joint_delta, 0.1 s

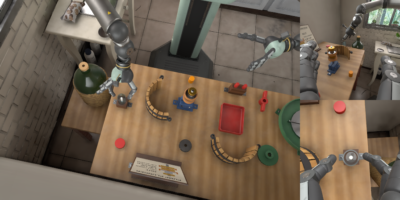R joints 103 60 -116 115 -55 -25 -131, 593 -301 110, 52 0 -85, 0 -100 1, 54, tips 0 -38 145, 23 100 132, 0 34 146, -23 100 132. L joints -34 49 39 139 -48 35 145, 364 185 281, 33 -94 -7, -94 -33 -3, 126, tips 0 76 145, 23 -74 147, 0 -74 147, -23 -74 147. Torso joints 710. Camera 950 -135 1089, -34 -3 -94, -19 98 3

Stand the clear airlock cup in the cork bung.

R475498493492528483485499t500501500i500503497m500500500r500503497
